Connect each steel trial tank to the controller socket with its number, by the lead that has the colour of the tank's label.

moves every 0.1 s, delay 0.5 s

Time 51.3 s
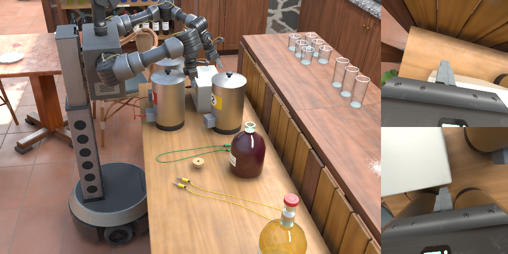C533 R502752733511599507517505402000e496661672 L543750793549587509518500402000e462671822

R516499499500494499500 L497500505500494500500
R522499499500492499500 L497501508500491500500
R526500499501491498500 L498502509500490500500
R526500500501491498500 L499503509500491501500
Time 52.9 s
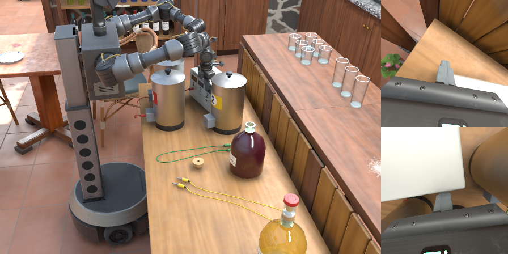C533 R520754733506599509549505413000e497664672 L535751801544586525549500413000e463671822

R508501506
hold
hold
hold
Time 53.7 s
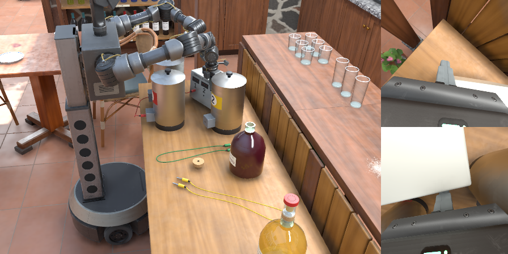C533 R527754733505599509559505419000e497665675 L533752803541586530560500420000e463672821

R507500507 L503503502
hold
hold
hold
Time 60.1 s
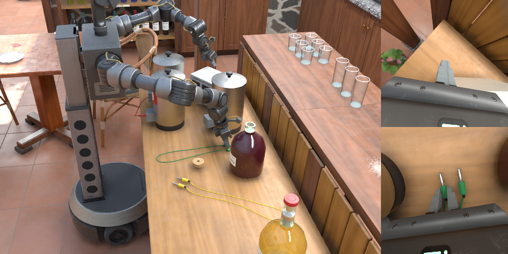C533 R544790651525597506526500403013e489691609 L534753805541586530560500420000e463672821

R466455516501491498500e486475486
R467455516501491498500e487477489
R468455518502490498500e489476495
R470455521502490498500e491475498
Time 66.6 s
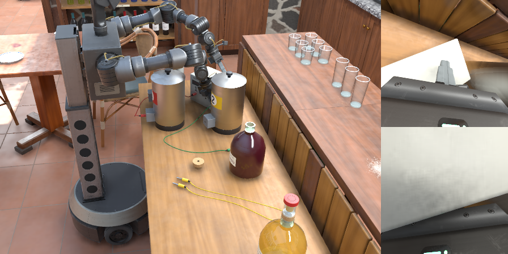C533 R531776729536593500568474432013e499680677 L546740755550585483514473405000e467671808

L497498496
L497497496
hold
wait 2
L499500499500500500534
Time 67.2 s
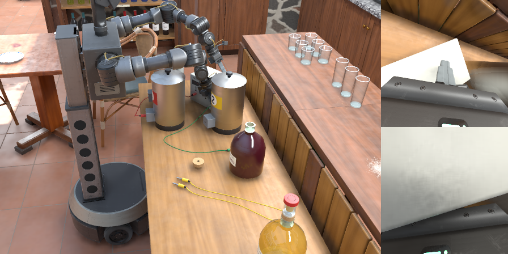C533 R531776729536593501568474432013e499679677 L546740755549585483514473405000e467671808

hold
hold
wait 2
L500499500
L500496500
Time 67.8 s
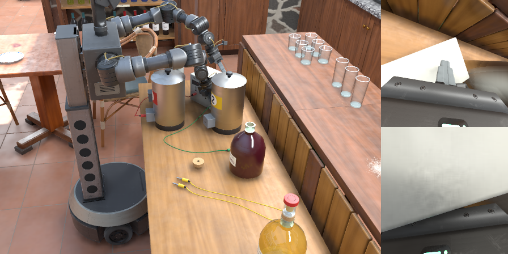C533 R531776729536593501568474432013e499679677 L545740754549585483514473405000e467670808

L499492499
L499486499
L499480499
L499479505500500499500
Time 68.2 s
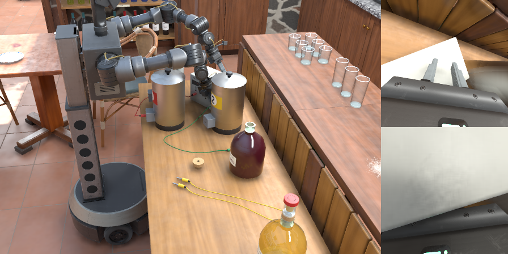C533 R531776729536593501568474432013e499679677 L545740754549585483514473405034e467670808

L499482517501500499500
L495486532503500498500
L489483544504499497500
L480478549505499496500e478480540
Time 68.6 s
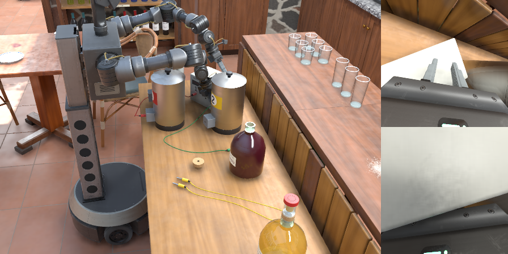C533 R531776729536593501568474432013e499679677 L545737754549585483514473405034e467669807

L472474548506499496500
L465473542506500497500
L461473537504500497500
L458471534502500497500
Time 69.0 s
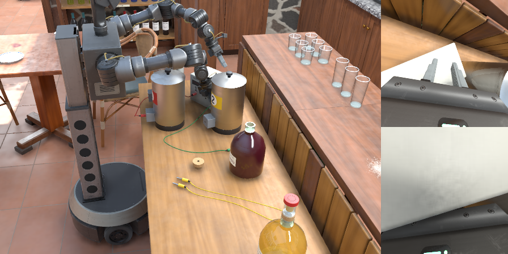C533 R531776729536593501568475432013e499679677 L545730760551585484514474404034e464664812

L456471531
L455471529500500498500
L455470528498500498500e455487535
L458472525498500498500
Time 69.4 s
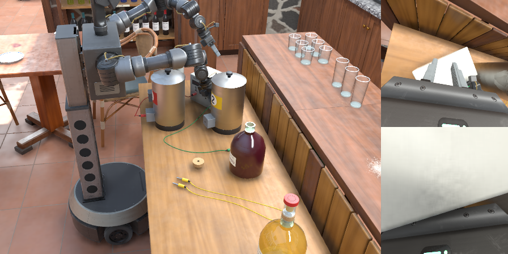C533 R531776729536593501568474432013e499679677 L535721779555583491514480403034e454657828

L465476521498500499500
L477484513
L489492505499500500500
hold
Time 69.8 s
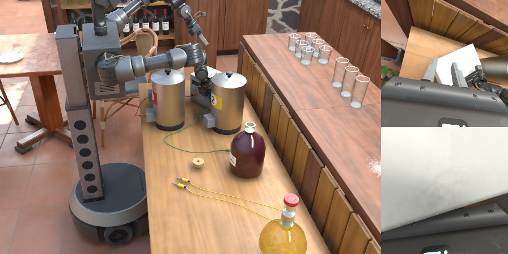C533 R531776729536593501568474432013e499679677 L518710792559581492513481403034e439651844

L500499499
R497499497500500500521 L500499499
hold
R495497496
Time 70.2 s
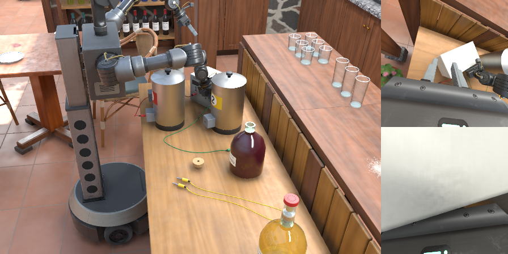C533 R531776729536593501568474432013e499680677 L505701800561579490512479403034e424648854

R495493497
R494489498e499489499
R492484499e498485499
R491478499e498482494
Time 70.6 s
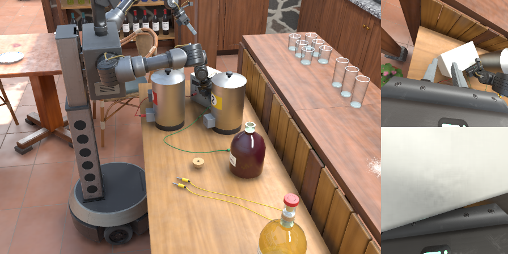C533 R531776729536593501568474431013e499679677 L504700801561579490512478403034e423648855

R490473499503500500500e498480489
R490465500506500500500
R487456501508500501500
R485448501509500501500
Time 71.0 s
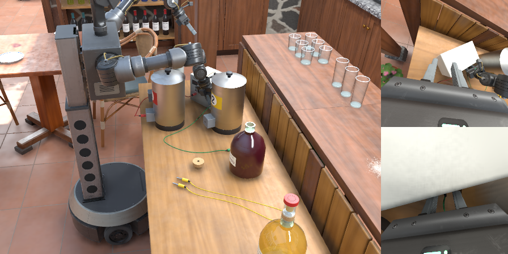C533 R529775727536593501568474432034e499677676 L503700800561579490512478403034e423648855

R484444499510500501500
R483445494510501501500
R482448486510502502500e487469459
R482453477509503502500e485472454
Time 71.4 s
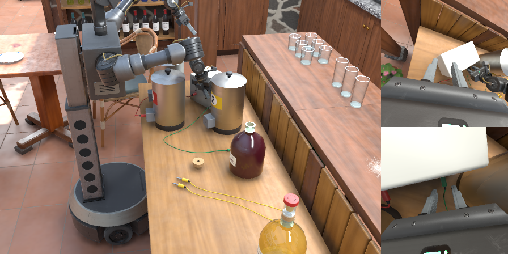C533 R526765727536593503568476431034e499669671 L503700801561579490512478403034e423648855

R481461466508503502500e484480448
R482471457506504502500e483487442
R485483449505505502500e482496439
R491495445505506502500e482505439
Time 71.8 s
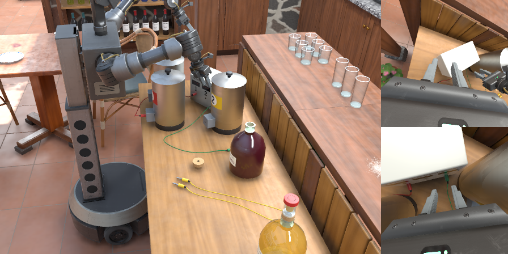C533 R520745727535592515568486428034e496656659 L503700801561579490512478403034e423648855

R498505444504507502500
R505514445503508500500
R513522447501508499500
R518527451500507499500
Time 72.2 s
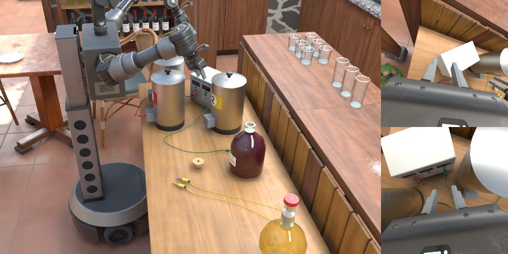C533 R512726715534590525565497424034e489647638 L503700801561579490512478403034e423648855

R521531454500507499500
R523533457500507498500e488530470
R525534459499507497500
R526535461499507497500
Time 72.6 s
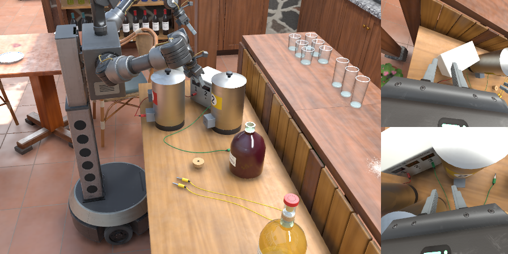C533 R510726693536589528558502418034e483652614 L503700801561579490512478403034e423648855

R527536464500507497500
R529537465500507496500
R530538466500507496500
R530537467501507496500
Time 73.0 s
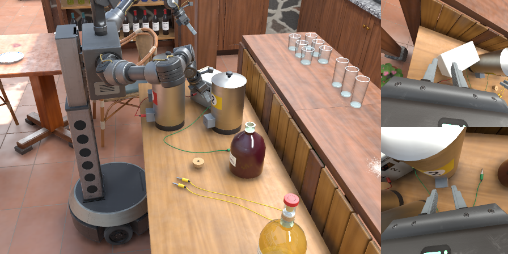C533 R518738674540588525550502413034e478665599 L503700801561579490512478403034e423648855

R529535469502506496500e494522491
R526531472502505495500e495517493
R522527476502504496500
R516520482502503497500
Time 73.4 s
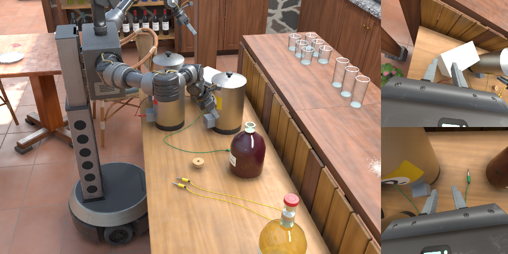C533 R529753659545587520541500409034e474677591 L503700801561579490512478403034e423648855

R511512489501502498500
R506507494501501498500
hold
hold
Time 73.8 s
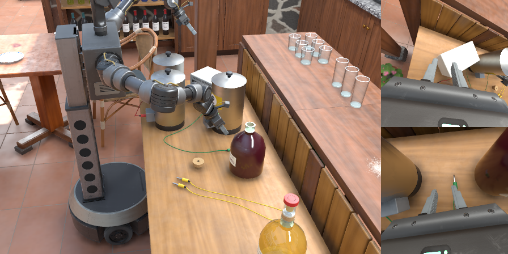C533 R540766648550585517534499406034e472685587 L504700801561579490512478403034e423648855

hold
hold
hold
R500499501 L500500501
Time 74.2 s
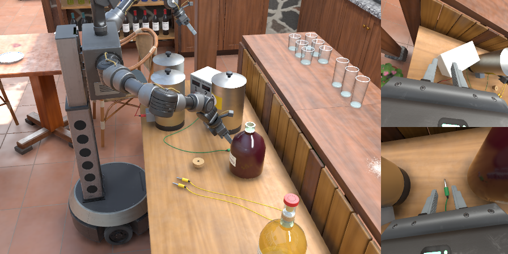C533 R546773641554582517530500405034e471689586 L504700801561579490512478403034e423648855

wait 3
R500507500
R501515501500501500500 L500500500
R501523501500502500500
R502527501
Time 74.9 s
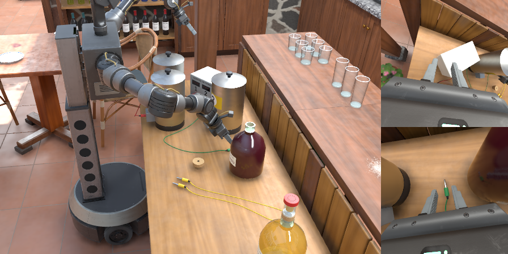C533 R546773641555582517530500405034e471689586 L504700801561579490512478403034e423648855

R501525501
R500520500 L500500500
R500514501
R500510500
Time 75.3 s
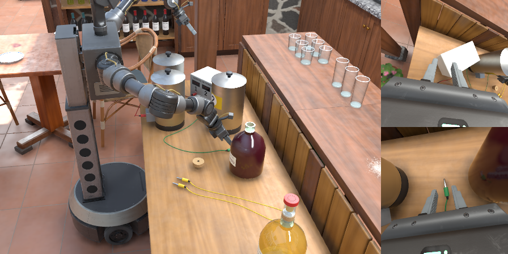C533 R546777641555582517529500404034e471691587 L503700801561579490512478403034e423648855

R500506500
R499504500
R500502500
hold
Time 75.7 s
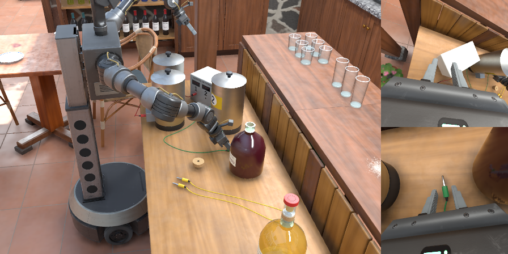C533 R547787641555582516528500404034e474695589 L504700801561579490512478403034e423648855

hold
R500501500500501500465
hold
hold
